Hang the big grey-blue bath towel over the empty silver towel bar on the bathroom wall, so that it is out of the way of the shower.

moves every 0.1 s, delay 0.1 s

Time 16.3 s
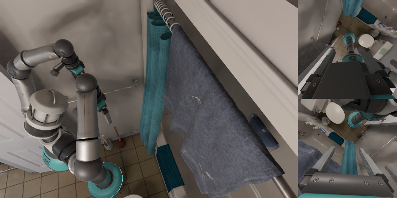C556 R445672341500600500422500563080e448645282 L414672386500600499578500438080e352639385

hold
R500500501501500500500 L501499500
R501500502502500501500 L503498499500500499500
R502499503505501502500 L505496497499500497500
R502499504508502504500 L508493496499501495500
R503498506511502505500 L511490494499501493500
R505496508514503507500 L514487493499501492500e503501503
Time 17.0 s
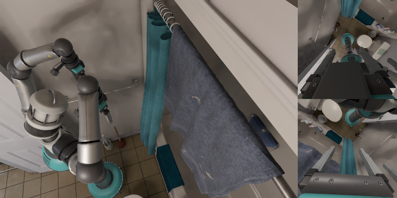C556 R446671343495599509423491564080e451648279 L417670384505600498578495437080e352639385

R508495508516504508500 L515486492499501491500e504502503
R509495508517504509500 L515486493499501491500
R510495507516504509500 L513486493498500491500
R510494507516504509500 L513486492498501492500
R511493507516504510500 L512486492499501492500
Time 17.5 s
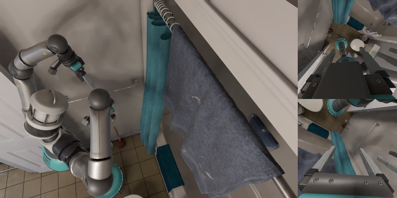C556 R451669347482591538432460562080e458658270 L424662380522598496575481437080e354639385

R512493506516504510500 L512486492499501492500
R513493506516504510500 L511485493498501492500
R513492506515503510500 L511485493498501492500
R514491506515503510500 L510485493498501492500
R515491505516503510500 L510484493498501492500
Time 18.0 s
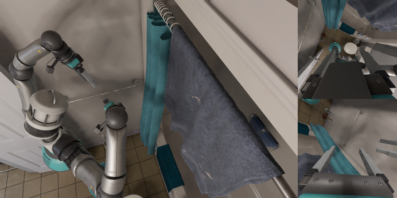C556 R458664351469568566448429548080e466671264 L431653376537593492569467436080e355639383

R515491504516503511500 L510484492498501492500
R516491504515503511500 L509484491499501492500
R516490504515503511500 L508484492499501493500
R516490504515503510500 L508484493498501493500
R517490503516503510500 L508484493498501492500
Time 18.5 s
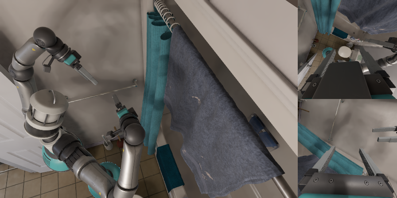C556 R467659353462539584467410527080e472686261 L436644372549586489563456436080e356638381

R518490502516503511500 L508484493498501492500
R518489501515503511500 L507483492498501492500
R518489501515503511500 L507482491498502493500
R519489501516503511500 L506482492498502493500
R520489501516503511500 L506483493497501492500
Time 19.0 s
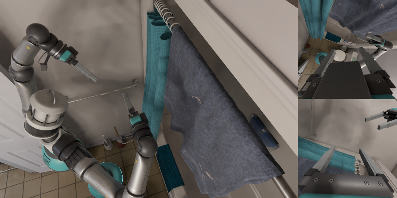C556 R476654354463508592486401503080e475702261 L439636368560579485555446436080e358638380

R521489500515503510500 L505482492497501492500
R521489499515504510500 L504481492498501492500
R521489498515504511500 L504481492498501492500
R522489497515504511500 L504481491498502492500
R523489497515505511500 L504480492497502492500
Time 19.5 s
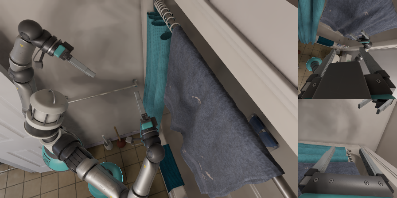C556 R487648354471474592505403475080e476714262 L442626363570568480545436438080e358638378

R523488497515505511500 L504480492497501492500
R524488496514505511500 L503479492497501492500
R525488495514505512500 L502479492497502492500
R525488495514505512500 L502478492497502492500
R526489496514506512500 L501478492497502492500
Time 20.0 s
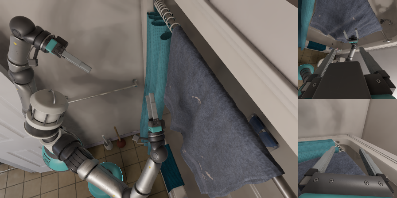C556 R502641352490444582522419446080e476722266 L444613359580554474531426441080e359637376

R526489495514506512500 L500478492497502492500
R526488494514506512500 L499478492496501491500
R526487494514505512500 L499477492496501491500
R526488495514505512500 L498477493497502492500
R528488494513505513500 L498477493497502492500
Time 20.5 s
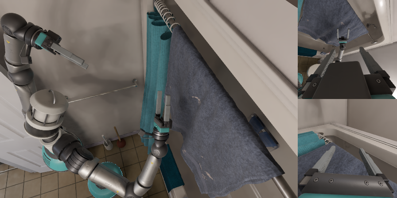C556 R516635349513425564532442425080e479730275 L443601355586540469517418445080e360637373

R528488494513506513500 L498477493496502492500
R526488494513506513500 L496477493496502491500
R526489495513505514500 L495477494496502491500
R526489495512504514500 L495477495496502492500
R526489494512505514500e506499531 L495477494496502492500
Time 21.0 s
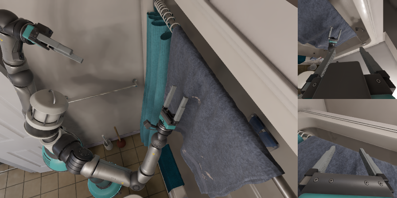C556 R529629347537418545535467412080e483731289 L441590351590525464503413450080e361637371

R526489492512505514500e506497534 L496478493496501492500
R525490494511505514500 L493479496496501492500e498499497
R520492496509504513500 L493481497496502493500e498499499
R516494497507503511500 L494485498497502495500e499499499
R512496497505502508500 L497489498498501496500e500499498
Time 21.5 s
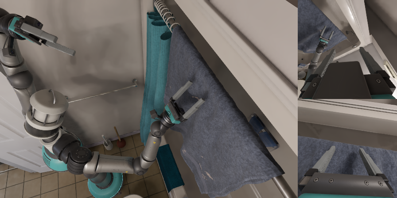C556 R542623344560424525532494405080e485728305 L438578349591509460490410457080e361636369

R508497498504501505500 L499493498499500497500e500500498
R504498499502501503500 L499496498e501500499
Le501500499
hold
hold
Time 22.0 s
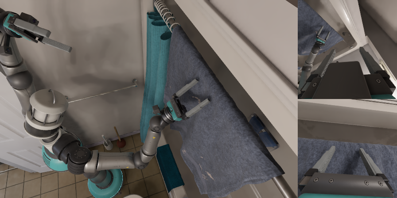C556 R545622343565427520530500405080e485726308 L438576348591506459487410458080e361636368

hold
hold
hold
hold
hold
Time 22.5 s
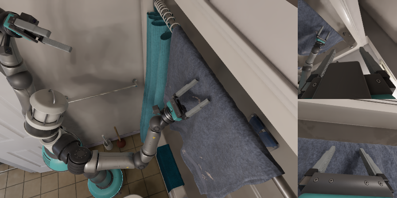C556 R545622343565427521530500405080e485726308 L438576348591506459487410458080e361636368

hold
hold
hold
hold
hold
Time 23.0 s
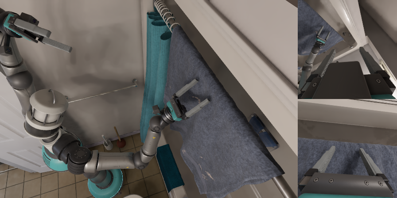C556 R545622343565427521530500405080e485726308 L438576348591506459487410458080e361636368

R501500500
R503499501
R505498502
R505499502
R504498502
R504497501
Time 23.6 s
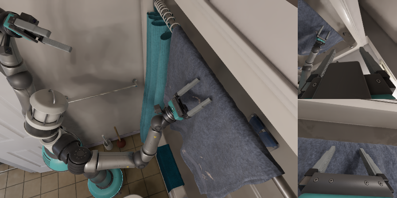C556 R547622344565427521530500405080e486725309 L438576348591506459487410458080e361636368

R504496501
R504496501
R504496501
R503496501
R504495501
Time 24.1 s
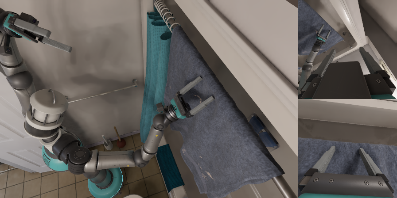C556 R549620345565427521530500405080e486722310 L438576348591506459487410458080e361636368

R504495501
R500500500
hold
R501500500
hold
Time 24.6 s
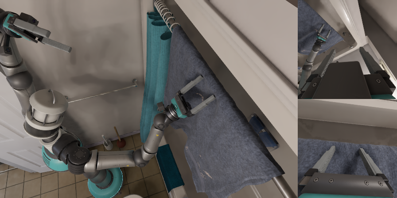C556 R549619345565427521530500405080e486722310 L438576348591506459487410458080e362636368

hold
hold
R502498500500500500496
R503497500500500500490
R502497500500500500490
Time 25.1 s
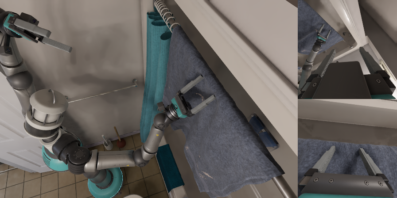C556 R549619345565427521530500405071e486721310 L437576348591506459487410458080e362636368

R503498500501500500494
hold
R503498501500501500490
hold
hold
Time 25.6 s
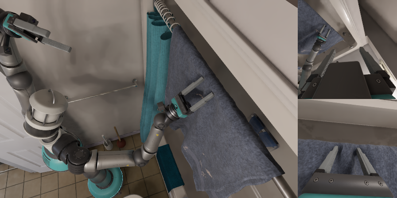C556 R549619345565427521530500405056e486721310 L437576348591506459487410458080e362636368

hold
R503499500500500500490
R503499500500500500490
R504499500500500500496
hold
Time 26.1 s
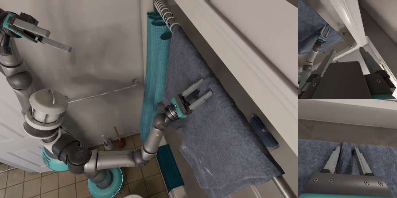C556 R549618345565427521530500405044e486721310 L437576348591506459487410458080e361636368

R503499501501500500490
hold
R504499501500500500497
hold
R504499500500501500490
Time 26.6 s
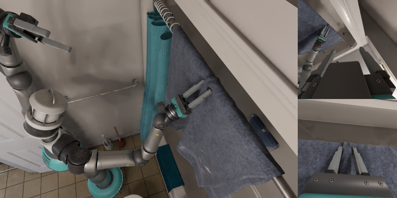C556 R549618345565427521530500405034e486721310 L437576348591506459487410458080e361636368

R504499500500501500490
R504499501500500500496
hold
R504499501500500500490
R504499501500500500490
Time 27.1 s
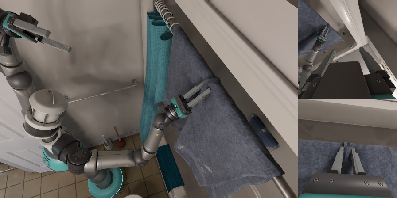C556 R549618345565427520530500405019e486721310 L437576348591506459487410458080e361636368

R504499501500500500494
hold
R504499501500500500494
R503499501500500500494
hold
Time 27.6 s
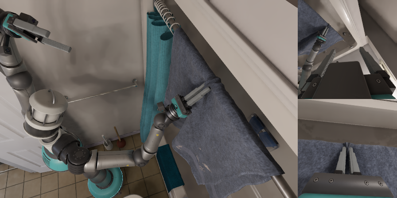C556 R549618344565427520530500405007e486721310 L437576348591506459487410458080e361636368

hold
hold
hold
hold
hold
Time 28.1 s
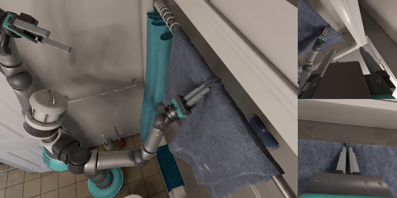C556 R549618344565427520530500405007e486721310 L437576348591506459487410458080e361636368

hold
hold
hold
hold
hold
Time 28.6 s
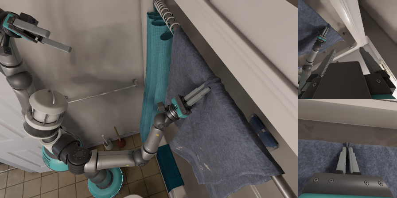C556 R549618344565427520530500405007e486721310 L437576348591506459487410458080e361636368

hold
hold
hold
hold
hold
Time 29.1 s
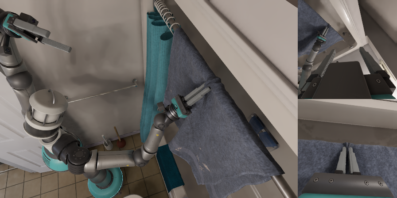C556 R549618344565427520530500405007e486721310 L437576348591506459487410458080e361636368

hold
hold
hold
hold
hold
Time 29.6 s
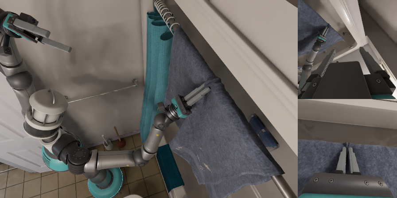C556 R549618344565427520530500405007e486721310 L437576348591506459487410458080e361636368

hold
hold
hold
R500503501
R497509500
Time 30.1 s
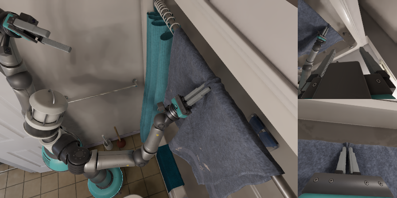C556 R549619344565427520530500405007e486722310 L437576348591506459487410458080e361636368

R492519498
R487529497
R489536497
R495539498
R498539499e484535503
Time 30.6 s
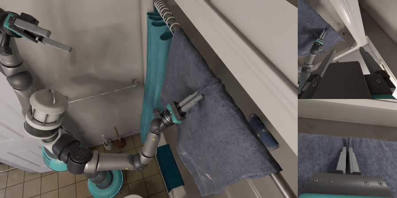C556 R544632343565427521530500405007e482736306 L438576348591506459487410458080e362636368

R499536500
R499527500
R498516499500501500533
R499507500
R500502500
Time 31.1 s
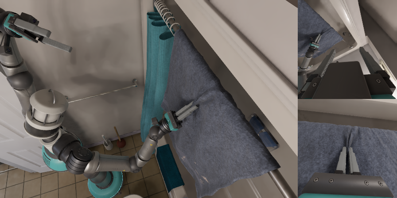C556 R544647343565427520530500404016e476747308 L438576348591506459487410458080e362636368

hold
hold
hold
R500500500500500500540
hold
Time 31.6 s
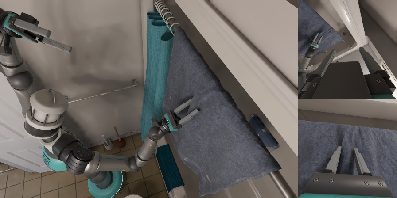C556 R544647343565427520529500404044e476747308 L438576348591506459487410458080e362636368

hold
hold
hold
hold
R500499500
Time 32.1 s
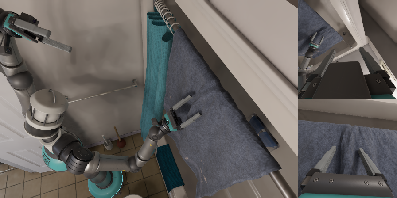C556 R544647343565427520529500404080e476747308 L438576348591506459487410458080e362636368

R500495500
R499489500
R498480500
R498471499
R499465499500499500500
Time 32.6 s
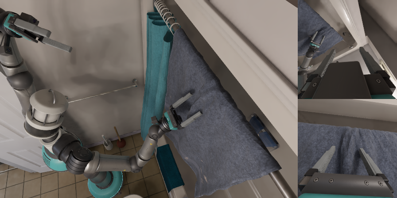C556 R543640343565427520529500404080e480740307 L438576348591506459487410458080e362636368

R501463500e514468500
R506466502
R511471504
R511480503
R508488502
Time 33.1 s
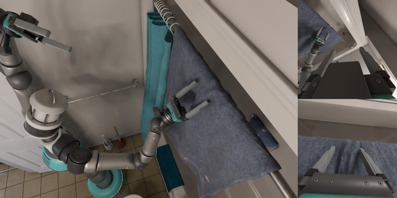C556 R547622344565427520530500405080e486725308 L438576348591506459487410458080e361636368

R505493502
R504494502
R504496502
R503496501
R503497500
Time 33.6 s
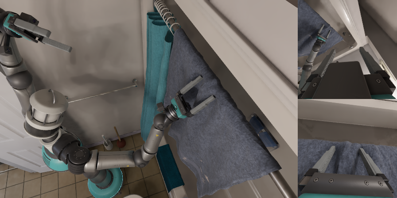C556 R549619345565427521530500405080e486721310 L438576348591506459487410458080e361636368

R502497500
hold
hold
R503498500501500500490
hold
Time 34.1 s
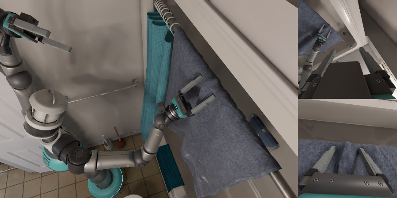C556 R549619345565427521530499405080e486721310 L437576348591506459487410458080e361636368

hold
R503499500500501500500
R503499500500501500490
R503499500500500500490
R503499500500500500495
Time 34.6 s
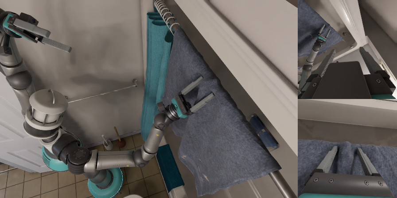C556 R549619345565427521530500405061e486721309 L437576348591506459487410458080e361636368

hold
hold
R503499501
R503499501501500501490
R503499501500500501490
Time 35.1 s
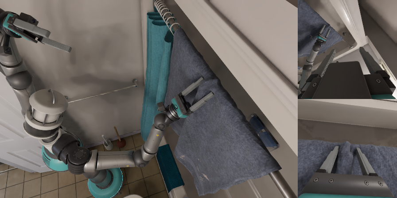C556 R549618345565427521530500405054e486721310 L437576348591506459487410458080e361636368

R504499501500500500496
hold
R504500500
hold
R504500500500501501490
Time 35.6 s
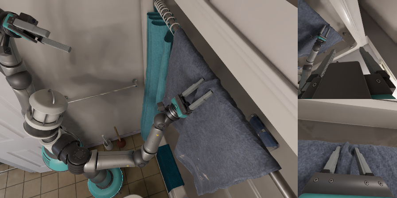C556 R549618345565427521530500405046e486721309 L437576348591506459487410458080e361636368

R504500500500501501490
R504499501500500500495
hold
hold
hold
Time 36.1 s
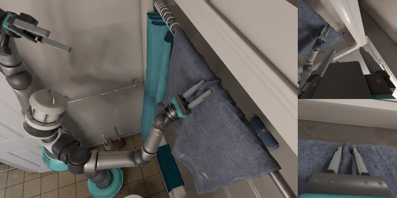C556 R549618345565427521530499405034e486721309 L437576348591506459487410458080e361636368

R504500501500500500490
R504500501500500500490
R504500500501500501495
hold
hold
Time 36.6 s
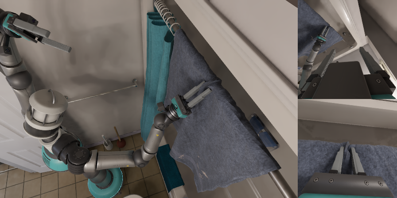C556 R549618345565427521530500405022e486721310 L437576348591506459487410458080e361636368

hold
R504499501500501500490
hold
R504500501500500500494
hold
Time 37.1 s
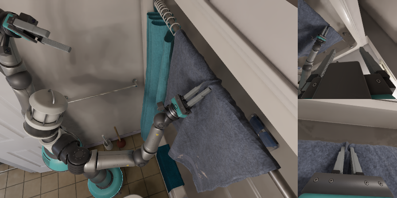C556 R549618345565427520530500405015e486721310 L437576348591506459487410458080e361636368

R504499501500500501493
R504499501500500501493
R504500500500500500493
R504500500500500500493
R504499500500501500494
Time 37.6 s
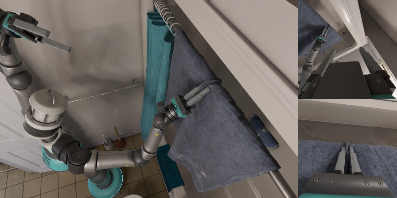C556 R549618345565427521530500405012e486721310 L437576348591506459487410458080e361636368

R504499500500501500494
R504499500500500500494
hold
hold
hold
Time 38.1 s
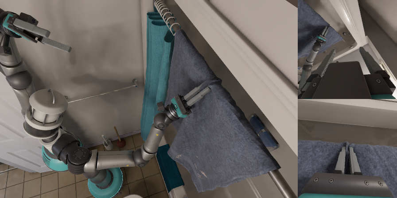C556 R549618345565426521530500405011e486721310 L437576348591506459487410458080e361636368

hold
hold
hold
hold
hold
